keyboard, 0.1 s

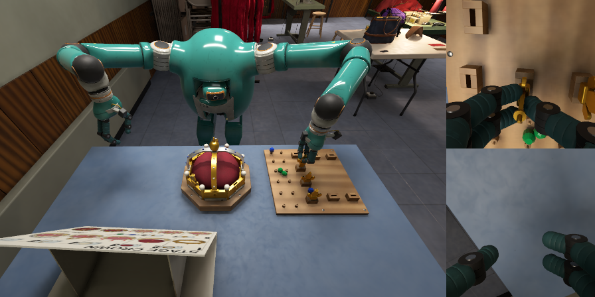R -366 449 539, 0 100 1, -45 1 -89, 40, tips 0 -29 145, 12 28 146, -12 28 146. L 289 541 505, 0 99 11, -1 11 -99, 0, tips 0 10 145, 12 -6 146, -12 -7 146. Base. Camera 1421, -1 70 72, 100 2 0

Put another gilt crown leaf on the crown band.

L> a8 r8 s4 q1
